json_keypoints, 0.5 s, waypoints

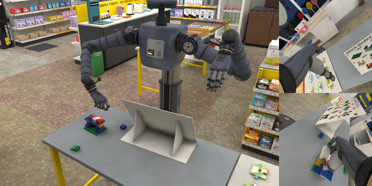R 444 -211 109, 6 -3 -100, -5 100 -3, 26, tips 17 20 107, 16 77 108, 6 45 63, -11 43 56, -22 41 51. L 381 477 443, 0 0 -100, -100 0 0, 96, tips 15 12 123, 21 -106 124, 4 -106 125, -13 -107 122, -28 -104 102. Base. Camera 1394 767 907, -73 -51 -45, -57 82 -2
{"right": {"points": [436.0, -208.2, 228.2, 444.9, -234.1, 109.2, 442.7, -188.3, 107.9], "thumb": [16.8, 19.8, 107.4], "index": [16.2, 76.7, 108.0], "middle": [6.3, 44.6, 62.7], "ring": [-10.5, 43.2, 55.6], "little": [-22.1, 41.5, 50.6]}, "left": {"points": [381.2, 476.6, 563.1, 323.2, 476.5, 443.1, 439.2, 476.5, 443.0], "thumb": [15.0, 12.0, 123.1], "index": [21.1, -105.7, 124.2], "middle": [4.0, -106.2, 125.3], "ring": [-12.6, -106.9, 121.5], "little": [-28.2, -104.4, 102.2]}, "base": [0.0, 0.0, 0.000]}

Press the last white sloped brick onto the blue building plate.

{"right": {"points": [446.5, -220.6, 231.3, 453.0, -238.9, 111.8, 463.0, -209.5, 111.9], "thumb": [16.8, 32.4, 101.4], "index": [18.0, 63.3, 104.1], "middle": [6.3, 44.5, 62.6], "ring": [-10.7, 43.5, 55.5], "little": [-21.7, 41.5, 50.5]}, "left": {"points": [381.1, 476.7, 563.1, 323.1, 476.6, 443.1, 439.1, 476.6, 443.1]}}
